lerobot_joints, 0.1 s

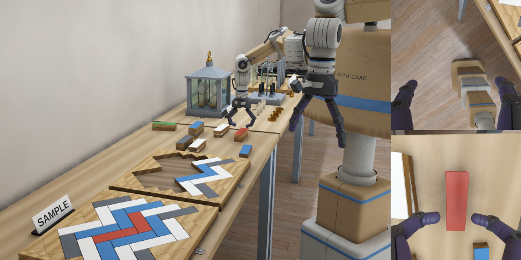R joints 84 129 -117 89 -57 5 -72, -39 -662 58, 0 0 -100, -53 85 0, 45, tips 0 -31 130, 0 31 131. L joints 130 7 -125 76 -72 45 -116, 441 167 330, 0 0 -100, 0 -100 0, 126, tips 0 75 146, 0 -74 147. Torso joints 570. Base. Camera 1218 794 638, -54 -79 -30, -82 57 -1
{"right_j1.pos": 84.1, "right_j2.pos": 129.4, "right_j3.pos": -117.5, "right_j4.pos": 89.4, "right_j5.pos": -57.4, "right_j6.pos": 4.6, "right_j7.pos": -71.6, "right_grip.pos": 36, "right_thumb_x.pos": 0.0, "right_thumb_y.pos": -31.4, "right_thumb_z.pos": 129.8, "right_index_x.pos": 0.0, "right_index_y.pos": 30.6, "right_index_z.pos": 131.0, "left_j1.pos": 130.3, "left_j2.pos": 6.7, "left_j3.pos": -124.7, "left_j4.pos": 76.3, "left_j5.pos": -72.2, "left_j6.pos": 45.1, "left_j7.pos": -115.7, "left_grip.pos": 100, "left_thumb_x.pos": 0.0, "left_thumb_y.pos": 74.6, "left_thumb_z.pos": 146.0, "left_index_x.pos": 0.0, "left_index_y.pos": -74.0, "left_index_z.pos": 146.6, "t1.pos": 569.8, "forward.pos": 0.0, "left.pos": 0.0, "turn_left.pos": 0.0}

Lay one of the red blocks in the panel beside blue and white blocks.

{"right_j1.pos": 84.9, "right_j2.pos": 128.6, "right_j3.pos": -119.9, "right_j4.pos": 86.8, "right_j5.pos": -55.8, "right_j6.pos": 5.6, "right_j7.pos": -73.6, "right_grip.pos": 36, "right_thumb_x.pos": 0.0, "right_thumb_y.pos": -31.4, "right_thumb_z.pos": 129.7, "right_index_x.pos": 0.0, "right_index_y.pos": 30.1, "right_index_z.pos": 131.0, "left_j1.pos": 130.3, "left_j2.pos": 6.7, "left_j3.pos": -124.7, "left_j4.pos": 76.3, "left_j5.pos": -72.2, "left_j6.pos": 45.1, "left_j7.pos": -115.7, "left_grip.pos": 100, "left_thumb_x.pos": 0.0, "left_thumb_y.pos": 74.6, "left_thumb_z.pos": 146.0, "left_index_x.pos": 0.0, "left_index_y.pos": -74.0, "left_index_z.pos": 146.6, "t1.pos": 570.0, "forward.pos": -0.1, "left.pos": 0.0, "turn_left.pos": 0.0}
